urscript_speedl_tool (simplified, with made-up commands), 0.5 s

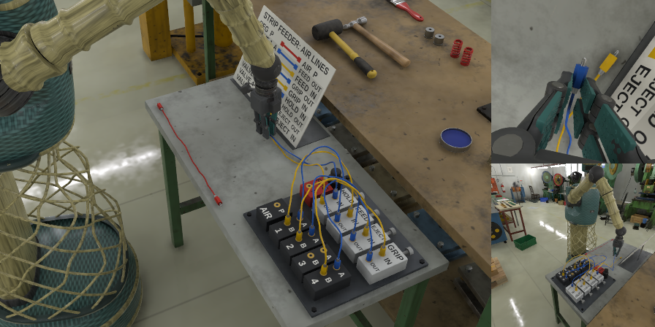R 67 1246 1473, 3 100 1, 77 -3 64, 13. Base. Camera 2052, 0 69 73, 100 0 0

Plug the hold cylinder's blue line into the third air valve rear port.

speedl(in_tool([-0.160, -0.052, -0.171, -0.22, -0.27, -0.48]), a=5)
rq_move(255)
set_base([0.000, 0.000, 0.000])
